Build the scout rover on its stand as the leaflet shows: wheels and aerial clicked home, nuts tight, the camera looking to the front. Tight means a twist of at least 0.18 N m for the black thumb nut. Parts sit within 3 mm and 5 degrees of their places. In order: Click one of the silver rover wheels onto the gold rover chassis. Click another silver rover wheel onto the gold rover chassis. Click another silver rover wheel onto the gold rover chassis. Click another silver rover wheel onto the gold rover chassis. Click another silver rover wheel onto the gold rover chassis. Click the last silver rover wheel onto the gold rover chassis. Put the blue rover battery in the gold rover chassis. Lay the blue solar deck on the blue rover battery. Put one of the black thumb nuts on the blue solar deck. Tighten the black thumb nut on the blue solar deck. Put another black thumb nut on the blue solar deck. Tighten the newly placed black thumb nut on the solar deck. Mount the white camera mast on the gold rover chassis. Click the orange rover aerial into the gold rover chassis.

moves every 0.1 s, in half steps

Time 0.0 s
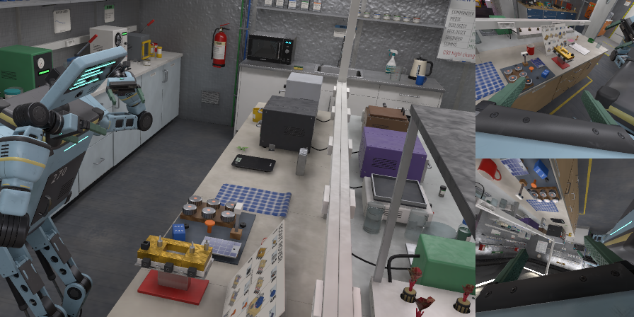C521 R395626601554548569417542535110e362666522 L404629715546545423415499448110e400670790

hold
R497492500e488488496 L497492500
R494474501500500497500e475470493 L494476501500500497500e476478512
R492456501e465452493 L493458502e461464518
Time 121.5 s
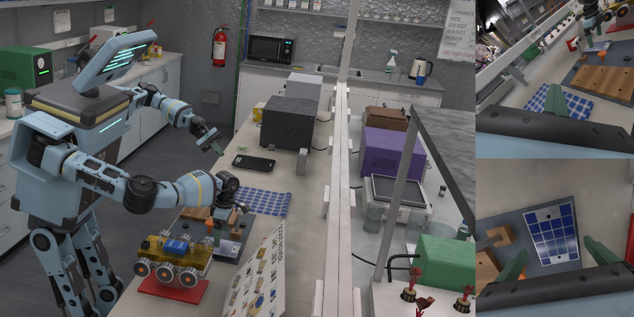C521 R506719618500600500477500403109e439664579 L502683727558532425429564472000e404642803

R502546501499500502500
R499542502
R500534500
R501518498
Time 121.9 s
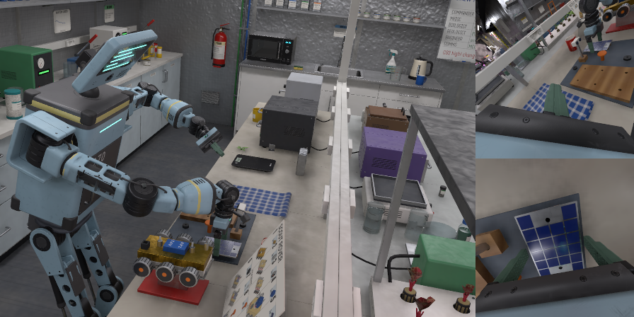C521 R506728618499600500477500403109e438667582 L502683727558532425429564472000e404642803

R500506500
hold
R500500500500500500479
hold
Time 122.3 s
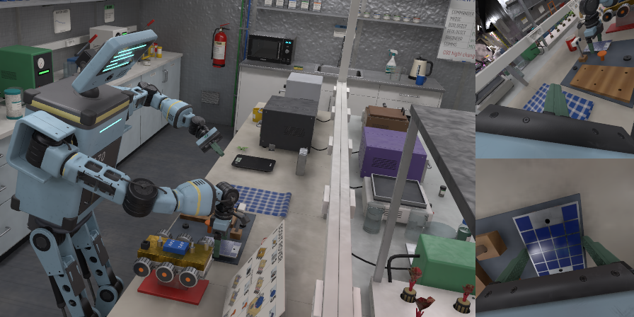C521 R506729618500600500477500403100e438667583 L502683727558532425429564472000e404642803

hold
hold
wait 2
R500482500
R498462499e504478485
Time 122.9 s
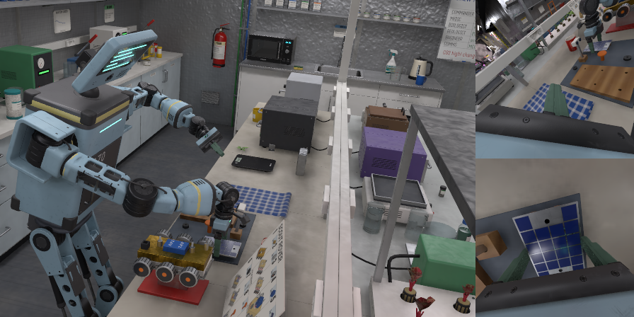C521 R506728618499600500477500403099e438667582 L502683727558532425429564472000e404642803

R494438495
R484422491
R469412481
R455412470
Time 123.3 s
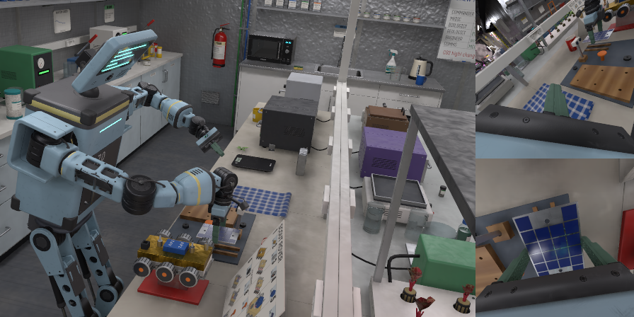C521 R502712616500600500477500403099e438661574 L502683727558532425429564472000e404642803

R446416461501502498500
R446420456e474472425
R447426447502500501500e470458424
R447430437e466452423
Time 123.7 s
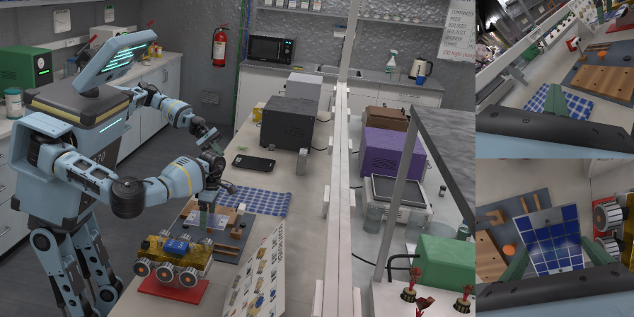C521 R491695607501600500477501403099e432655557 L502683727558532425429564472000e404642803

R447440427e457452422
R448450420500500500500e448454423
R453460414e440468427
R455470408502500501500e438482433
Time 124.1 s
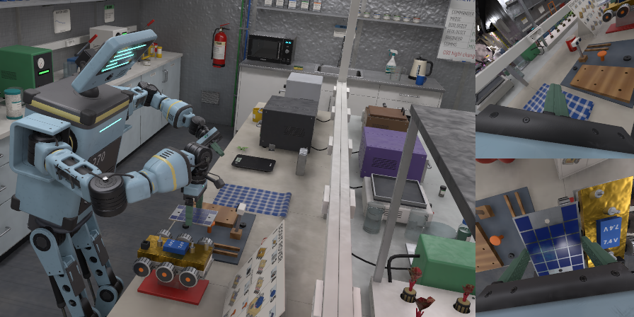C521 R480684590502600500477501403099e421646541 L502683727558532425429564472000e404642803

R459480403502500501500
R464486402
R468496413
R475506428500500500500
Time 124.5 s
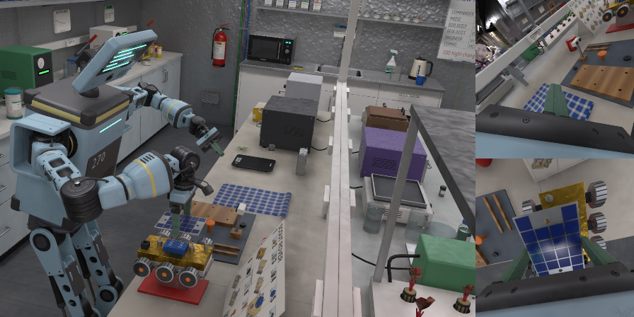C521 R472681570502600501478502403099e408645529 L502683727558532425429564472000e404642803

R485514453
R493520477
R498520493
R498514499
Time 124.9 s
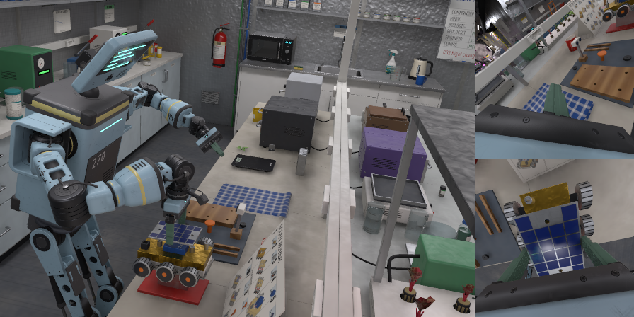C521 R470685563502600501478502403099e403646526 L502683727558532425429564472000e404642803

R500506500
hold
hold
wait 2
R503506500499500502500
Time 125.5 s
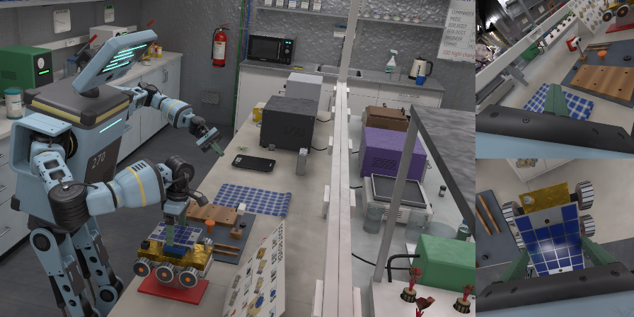C521 R470686563502600501478501403099e402647526 L502683727558532425429564472000e404642803

R503512500498500503500
R503514500498500503500
R500510500
R500508500
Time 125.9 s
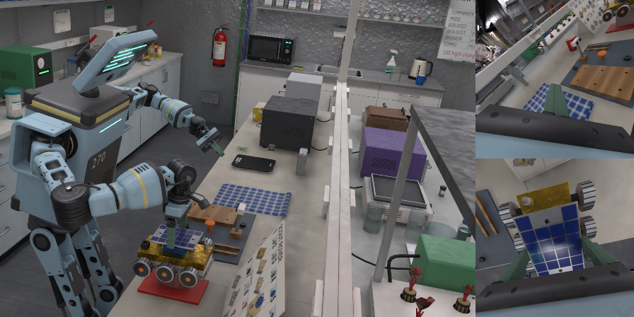C521 R470688563500600500478500403099e404648527 L502683727558532425429564472000e404642803

R500508500
R500510500
R500510500
R500512500
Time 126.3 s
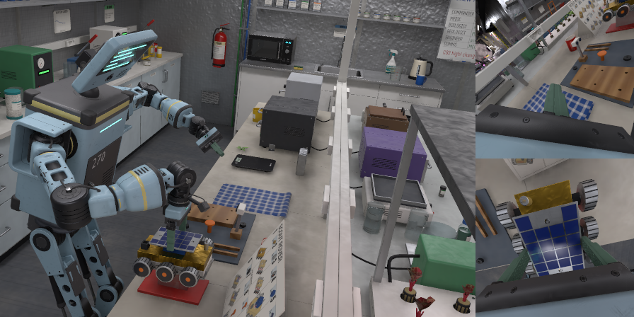C521 R470690563500600500478500403099e403649527 L502683727558532425429564472000e404642803

R500514500
R500514500
R500512500
hold
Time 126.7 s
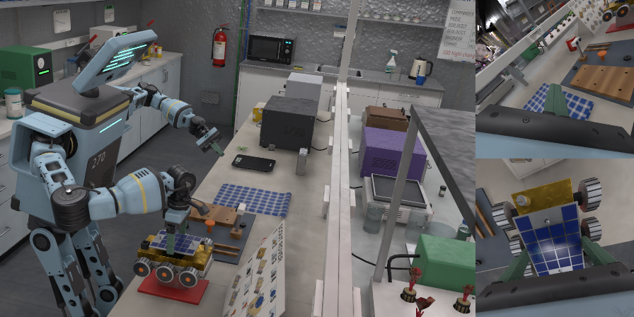C521 R470693563500600500477500403099e403650527 L502683727558532425429564472000e404642803

hold
R500502500500500500511
hold
hold
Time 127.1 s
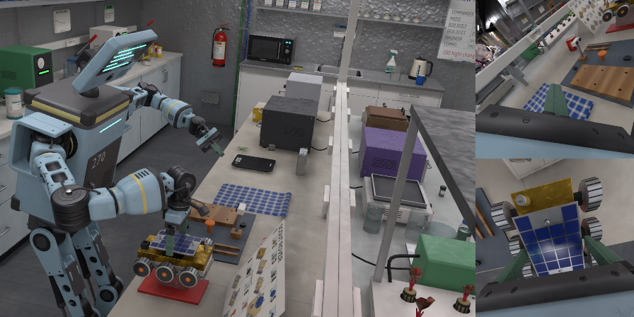C521 R470694563500600500477500403110e403650527 L502683727558532425429564472000e404642803

hold
R500496500
R500482500
R502466501498500499497e504480501
R510446507498502499500e514472505
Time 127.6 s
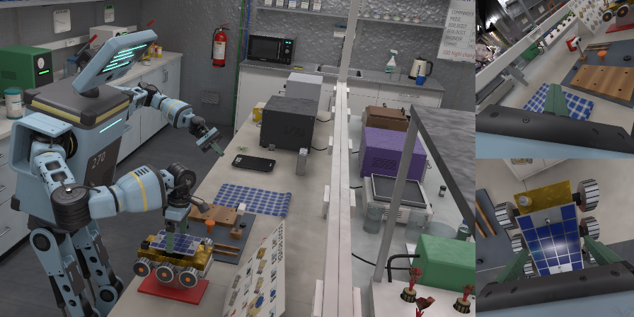C521 R470690563501600499477499403108e403648527 L502683727558532425429564472000e404642803

R521438519498504496486e525472514
R546456542496508489500
R568478559492512481488
R578494570491514478500
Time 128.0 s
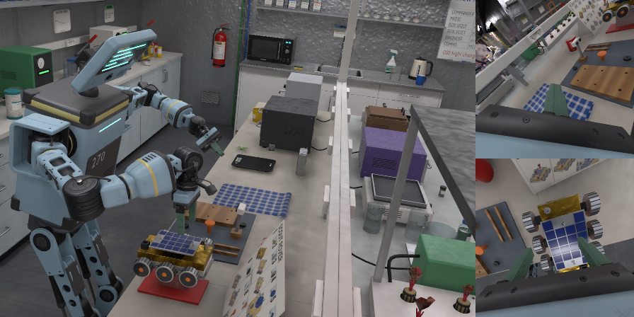C521 R479681571508600496472498404082e412644532 L502683727558532425429564472000e404642803

R581496569491514478488
R579496571491512478500
R578498570491512478487
R578496570493514477500e554490564
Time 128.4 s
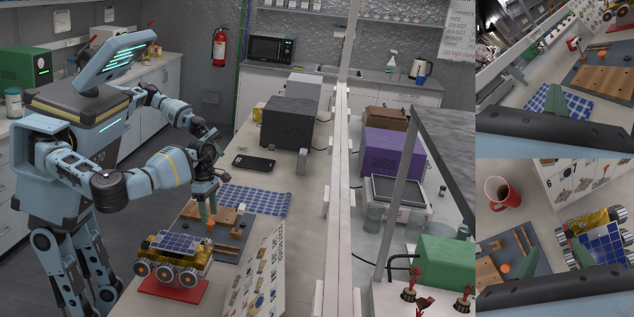C521 R496680586522597489462498408057e425644545 L502683727558532425429564472000e404642803

R576496568493514477492
R566496558492512481500
R555496547494508485497
R539498532497506488500
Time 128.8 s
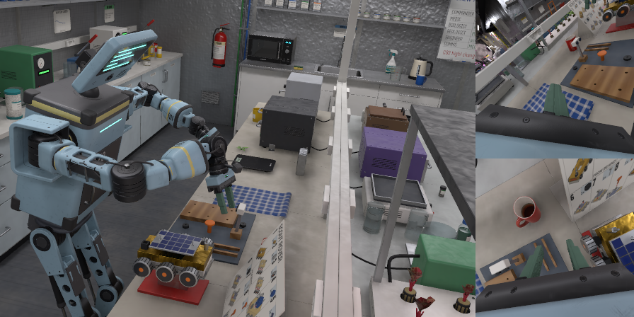C521 R510679599534592481454499411046e435642559 L502683728558532425429564472000e404642803

R524498521497504490500
R515500514
R510500510500502497500
R505500504
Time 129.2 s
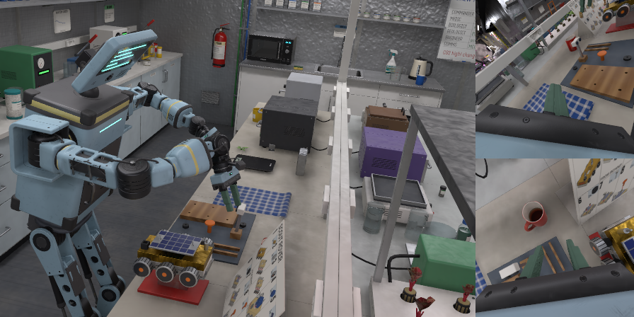C521 R514679603537591479451500413046e437642564 L502683727558532425429564472000e404642803

hold
hold
hold
hold
B500502500
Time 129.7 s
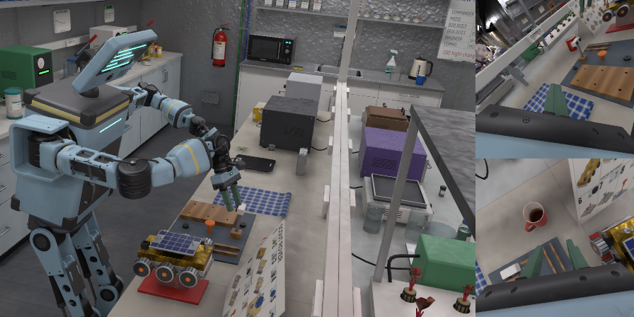C521 R514678603537590479451500413046e437642564 L502683727558532425429564472000e404642803

B500507500
B500512500
B500517500
B500522500
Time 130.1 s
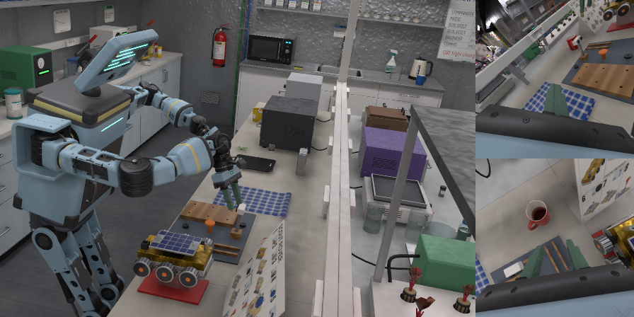C521 R515679607537590480451500413046e438642568 L503683732558532425429564472000e405642807

B500526500
B500529500
B500532500
B500534500
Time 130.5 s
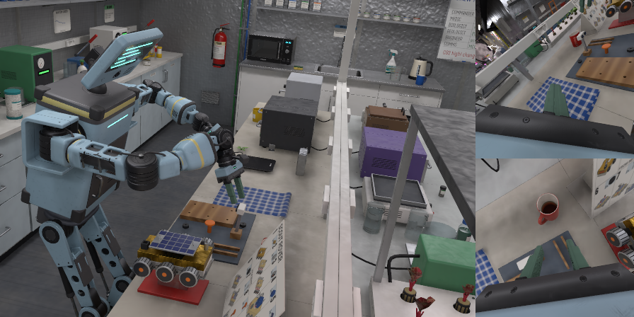C521 R518679619537590479451500413046e440642580 L506683744558532425429564472000e408642819

B500536500
B500537501
B500538501
B500537500
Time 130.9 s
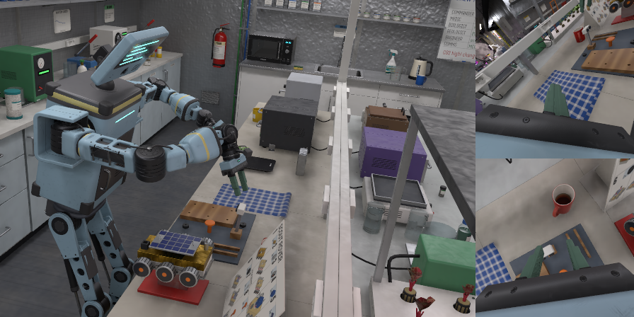C521 R522679635537590479451500413046e444642596 L509683760558532425429564472000e411642835

B500536500
B500534500
B500533500
B500530500
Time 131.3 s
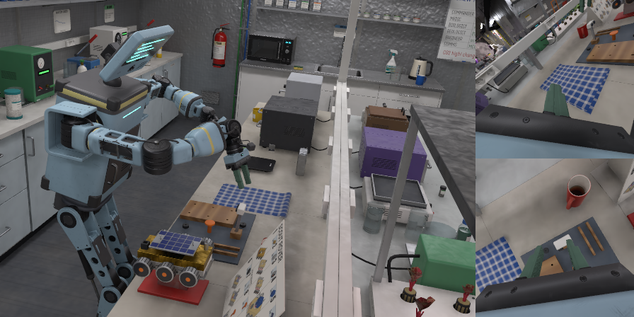C521 R525678650537590479451500413046e447642610 L512683774558532425429564472000e414642849

B500526500
B500522500
B500518500
B500514500
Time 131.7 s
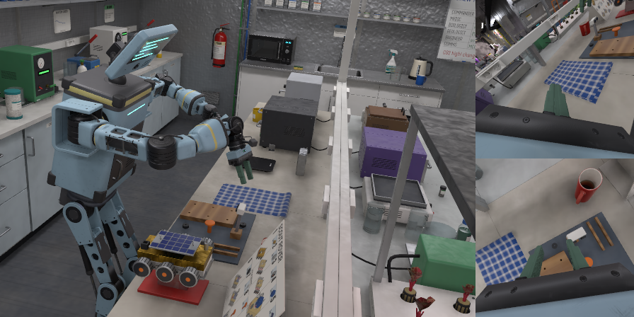C521 R527678660537590479451500413046e450642620 L515683784558532425429564472000e417642859

B500509500
hold
hold
hold
